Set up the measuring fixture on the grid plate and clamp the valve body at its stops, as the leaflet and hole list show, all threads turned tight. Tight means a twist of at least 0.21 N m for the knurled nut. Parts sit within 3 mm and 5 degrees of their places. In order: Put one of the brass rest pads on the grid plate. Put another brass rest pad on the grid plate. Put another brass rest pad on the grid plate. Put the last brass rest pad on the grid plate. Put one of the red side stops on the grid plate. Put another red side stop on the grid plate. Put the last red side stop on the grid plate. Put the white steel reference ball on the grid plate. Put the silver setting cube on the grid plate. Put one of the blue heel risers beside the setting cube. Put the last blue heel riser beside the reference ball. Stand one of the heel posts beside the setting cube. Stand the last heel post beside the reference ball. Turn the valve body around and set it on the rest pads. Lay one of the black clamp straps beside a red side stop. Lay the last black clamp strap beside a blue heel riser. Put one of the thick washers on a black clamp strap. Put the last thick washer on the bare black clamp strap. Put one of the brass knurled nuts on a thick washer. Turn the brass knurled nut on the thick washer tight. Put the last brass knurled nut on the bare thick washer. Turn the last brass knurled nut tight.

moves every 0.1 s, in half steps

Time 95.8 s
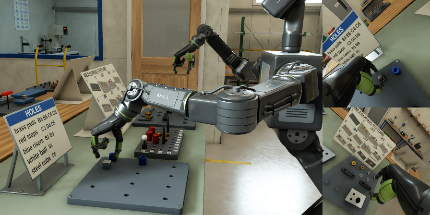C512 R526541648500600500400500507028t515517624i515576625m506544575r490540566l479539560e606539665 L460585476500600499600500490023t515479624i515427626m506456574r490460566l478461559e543537423

L503526499500506500500t500495500i500505500
L503524499500504500500t500496500i500505500
L503518499t499496500i499505500
L503510499t500496500i500506500
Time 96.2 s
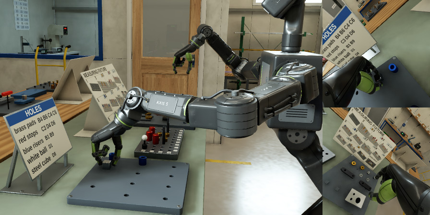C512 R526541648500600500400500507028t515517624i515576625m506544575r490540566l479539560e606539665 L460591477500600499599499487014t515474624i515433626m506456574r490460566l478461559e543539424

Lt500496500i500506500
L501500498t500496500i501506500
Lt499500500i500503500
Lt500494498i501508497m500500499r500500499
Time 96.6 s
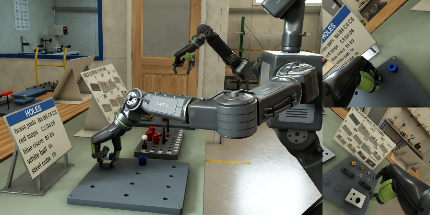C512 R526541648500600500400500507028t515517624i515576625m506544575r490540566l479539560e606539665 L460591477500600499599500487010t515471625i516437626m506456574r490460566l478461559e543539424

Lt501487496i502514495m500500497r500500497l501500497
Lt502482494i503517493
Lm500500497r500500497
Lt502482495m500500497r500500497l501499498
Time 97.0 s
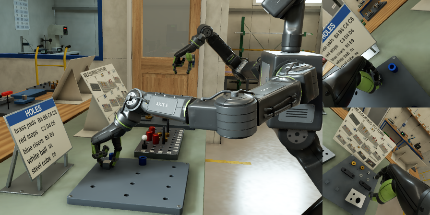C512 R526541648500600500400500507028t515517624i515576625m506544575r490540566l479539560e606539665 L460591476500600499599500487008t515470624i516439625m506456571r490460563l479461556e543539424

L503496499i502517494m500500497l501499498
L503490499t502483495m500500497r500500497l500499498
L503484499
L503478499m500500497r500499497l500500498
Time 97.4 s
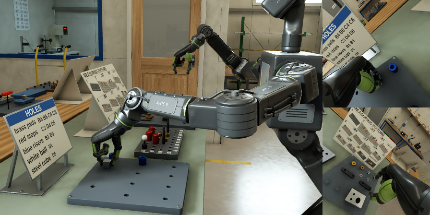C512 R526541648500600500400500507028t515517624i515576625m506544575r490540566l479539560e606539665 L460590477500600499599500487008t515470624i515438625m506456568r490460560l479460554e543539423

L502472501e498484499
L504460506m500500497r500499498l500499498
L509452515
L517450541m500499497r500499498
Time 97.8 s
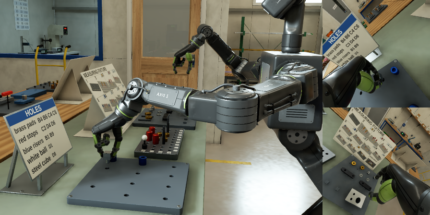C512 R526541648500600500400500507028t515517624i515576625m506544575r490540566l479539560e606540665 L461584477500600499599500487008t515470624i515438625m506456565r490459557l478459552e542536424

L526454567
L533466586
L536476594
L540484600e465494548
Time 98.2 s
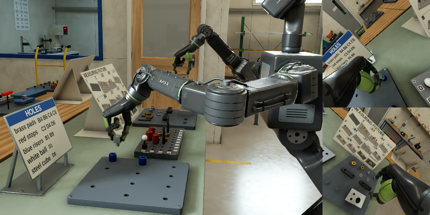C512 R526541648500600500400500507028t515517624i515576625m506544575r490540566l479539560e606540665 L467575496500600499599500487008t515470624i515438625m506455563r490458556l478459551e536534430

L540488600e461488557
Re494502499 L538490599
L541494598
L538488599
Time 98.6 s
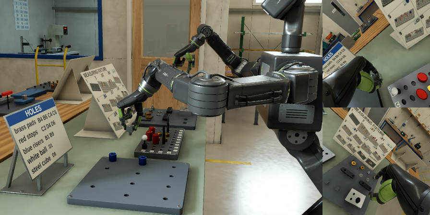C512 R526541648500600500400500507028t515517624i515576625m506544575r490540566l479539560e606539665 L475573518500600499599500487008t515470624i515438625m506455563r490458556l478459551e528532443

L540494600
L538492599
L539492597
L539494597
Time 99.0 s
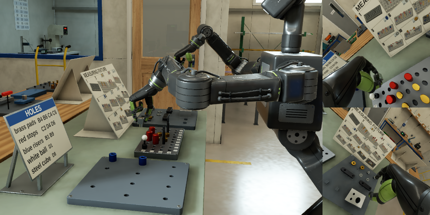C512 R526541648500600500400500507028t515517624i515576625m506544575r490540566l479539560e606539665 L482573540500600499599500487008t515470624i515438625m506455563r490458556l478459551e522532461

L541496598e487492595
L539506597
L537516592
L532534579
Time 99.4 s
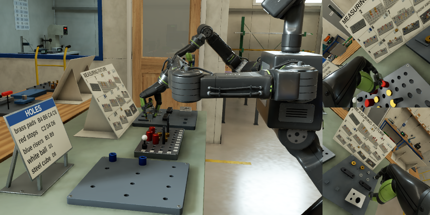C512 R526541648500600500400500507028t515517624i515576625m506544575r490540566l479539560e606539665 L490574561500600499599500487008t515470624i515438625m506455563r490458556l478459551e520532481

L524544557
L515546533
L509538515
L504524502
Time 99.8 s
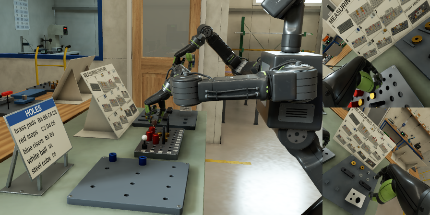C512 R526541648500600500400500507028t515517624i515576625m506544575r490540566l479539560e606539665 L493583570500600499599500487008t515470624i515438625m506455563r490458556l478459551e521538490

L503510499
hold
hold
L502496496
hold
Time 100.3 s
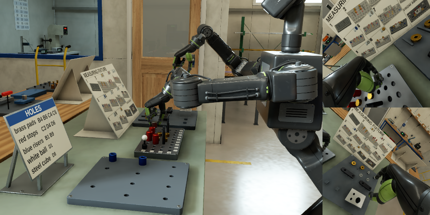C512 R526541648500600500400500507028t515517624i515576625m506544575r490540566l479539560e606539665 L494586571500600499599500487008t515470624i515438625m506455563r490458556l478459551e521539490

hold
hold
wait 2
L501498498e500494504
L501502498e500496500
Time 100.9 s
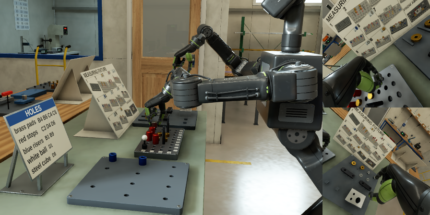C512 R526541648500600500400500507028t515517624i515576625m506544575r490540566l479539560e606539665 L493586570500600499599500487008t515470624i515438625m506455563r490458556l478459551e521538490

L501506498500502500500e500498500
L502508496e501506498
L499506497e501504503
L501508498
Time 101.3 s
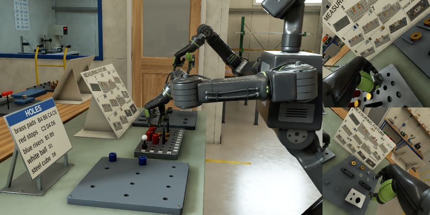C512 R526541648500600500400500507028t515517624i515576625m506544575r490540566l479539560e606539665 L493588570500600499599500486008t515470624i515439625m506455563r490458556l478459551e521539490

L501508498
L502508496
L502506496
L501506498
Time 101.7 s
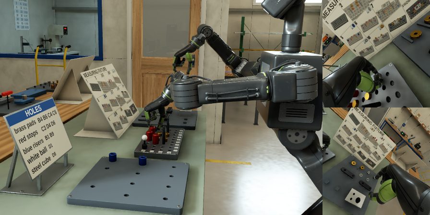C512 R526541648500600500400500507028t515517624i515576625m506544575r490540566l479539560e606539665 L493590570500600499599500486008t515470624i515439625m506455563r490458556l478459551e521540490

L501506498
hold
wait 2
L502500496t500491498i501508498
L502498496t500499500i500500501
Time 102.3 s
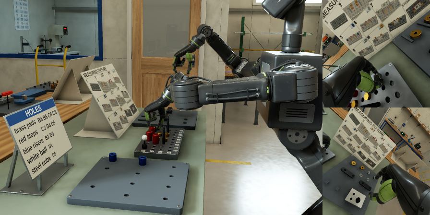C512 R526541648500600500400500507028t515517624i515576625m506544575r490540566l479539560e606539665 L493590570500600499599500486009t515470624i515438625m506455563r490458556l478459551e522540490

L501496498t500502500i500498500
L501490498t500504500i500496500
R502496496 L503480497t500510500i500489499m500500502r500501502l500501502
L503466497t500511500i500489500m500503504r500501506l500501504
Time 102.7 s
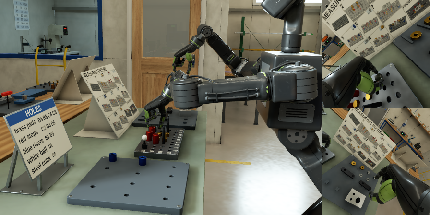C512 R526541648500600500400500507028t515517624i515576625m506544575r490540566l479539560e606539665 L493588570500600499599500486020t515478625i515430625m506455564r490459557l478459553e521539490

L501450489500504500500t500506500m500501506r500500505l500501503
L500438476500506500500m500500506r500501503l501502503
L497440448500510500500m500500506r500500502l501502503
L494450422500514500500m500500505r499500503e494474418
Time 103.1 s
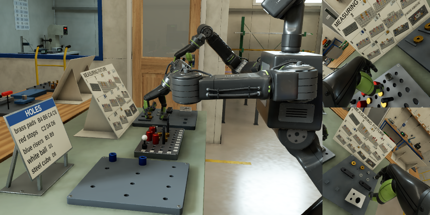C512 R526541648500600500400500507028t515517624i515576625m506544575r490540566l479539560e606539665 L493576563500600499598500481026t515482625i515425626m506457572r490459562l479462557e520534484

L492464406500516500500r499500503e499478403
L494480403501516498500m500500502r500500502l500500501
L493490400501514498500m500500501r500500502l500500501
L493494400500514500500
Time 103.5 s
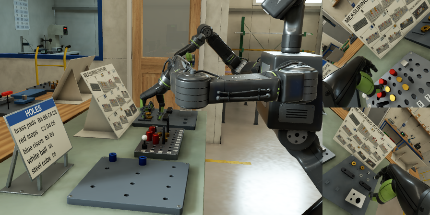C512 R526541648500600500400500506028t515517624i515576625m506544575r490540566l479539560e605540665 L491572542500600499595500470026t515482625i515425626m506457574r490459565l479462559e522532461

L493498400500516500500l500499501
L491500399500516500500e539502401
L491500399500514500500e545498406
Re498502499 L491498399500514500500e551498409
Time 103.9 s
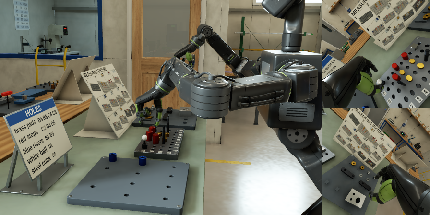C512 R526541648500600500400500507028t515517624i515576625m506544575r490540566l479539560e606539665 L489572521499600499591500459026t515482625i515425626m506457574r490459566l478461559e530532439

L493502400501516498500e557500414
L493502400500516500500
L491506399500514500500
L492514402500514500500
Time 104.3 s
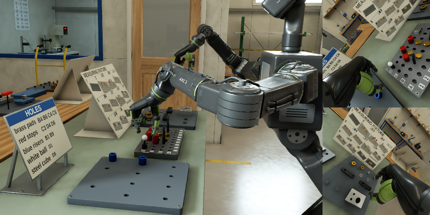C512 R526541648500600500400500507028t515517624i515576625m506544575r490540566l479539560e606539665 L488574499500600499586500449026t515482625i515425626m506457574r490459566l478461559e544533422

L493526411500512500500
L494536427500508500500
L498540453
L500536476
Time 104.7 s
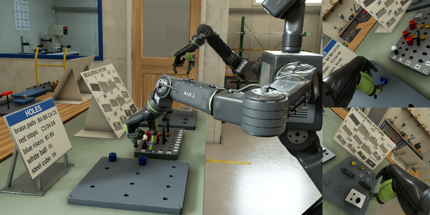C512 R526541647500600500400500507028t515517624i515576625m506544575r490540566l479539560e606539665 L487581486500600499583500444026t515482625i515425626m506457574r490459566l478461559e554535413

L500524491
L502510496
hold
L503498499
hold
